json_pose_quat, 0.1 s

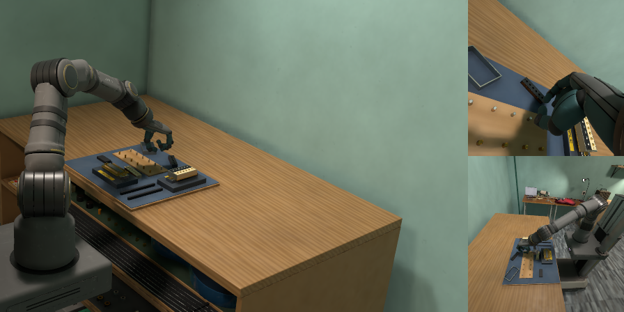R 544 231 55, 6 3 -100, 92 -38 5, 1, tips 14 29 91, 15 50 92, 5 36 62. Base. Camera -619 -1243 843, 65 66 -38, 73 -67 10
{"arm": {"position": [0.544, 0.231, 0.055], "rotation": [0.005, 0.830, 0.556, 0.035], "gripper": 0.001, "thumb": [0.014, 0.029, 0.091], "index": [0.015, 0.050, 0.092], "middle": [0.005, 0.036, 0.062]}, "base": [0.000, 0.000, 0.000]}

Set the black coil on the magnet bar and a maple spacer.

{"arm": {"position": [0.588, 0.231, 0.047], "rotation": [0.002, 0.853, 0.521, 0.007], "index": [0.016, 0.050, 0.092], "middle": [0.005, 0.036, 0.061]}}
